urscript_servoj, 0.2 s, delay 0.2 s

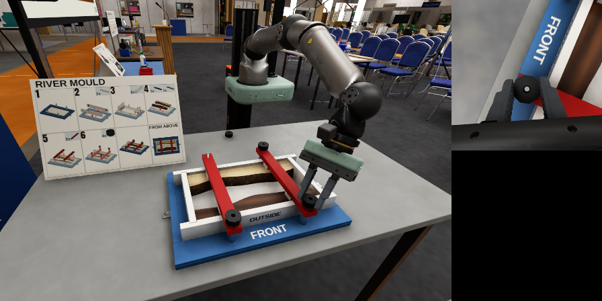R joints 5 72 -1 41 -27 55 69, 804 -162 100, 21 -40 -89, -88 -47 1, 31. Torso joints 584. Base. Camera 1081 -446 437, -81 24 -53, 27 96 3
servoj([0.0945, 1.2488, -0.0160, 0.7072, -0.4643, 0.9657, 1.2050])
rq_move(184)
set_torso([0.584])
set_base([0.000, 0.000, 0.0000])

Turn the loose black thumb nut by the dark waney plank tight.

servoj([0.3422, 1.1131, 0.3100, 1.0397, -0.5533, 0.5949, 0.4501])
rq_move(136)
set_base([0.000, 0.000, 0.0003])
